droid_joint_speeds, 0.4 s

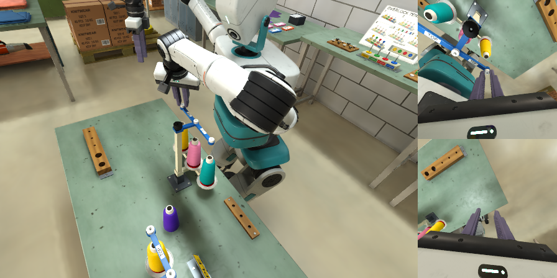R joints 146 54 -125 101 -58 98 59, 408 -310 1048, 0 0 -100, -34 -94 0, 40. L joints -42 143 71 118 -35 67 -46, 293 35 1035, -14 -37 -92, 91 -41 2, 15. Torso joints 275. Base. Camera 402 678 1499, -23 -68 -70, -96 26 6

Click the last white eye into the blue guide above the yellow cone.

[0.00, -0.01, 0.00, -0.01, 0.00, 0.00, 0.00, 0.68, -0.02, -0.01, -0.03, 0.04, -0.03, -0.04, 0.00, 1.00, -0.001, 0.000, 0.000, 0.000]
